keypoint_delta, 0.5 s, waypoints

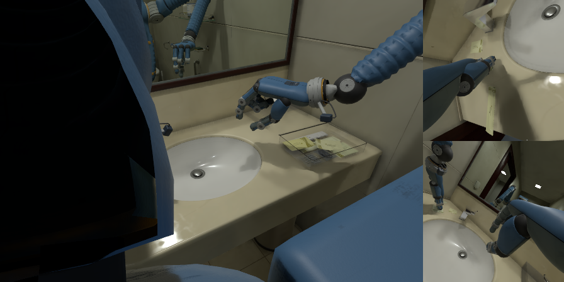R 118 377 724, -49 82 30, -69 -58 43, 18, tips 27 44 198, 37 105 200, 3 70 120, -19 64 106. L -296 507 453, -6 86 -51, 59 -38 -71, 46, tips 92 -165 118, 47 -229 154, 8 -245 162, -30 -231 155. Camera 557, -2 54 84, 100 4 0

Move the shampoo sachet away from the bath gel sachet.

R500500500504503498498498502t500500500i497500500m499500500r500500500 L511508537558494516538494476t500500501i499500500m502503503r500501500
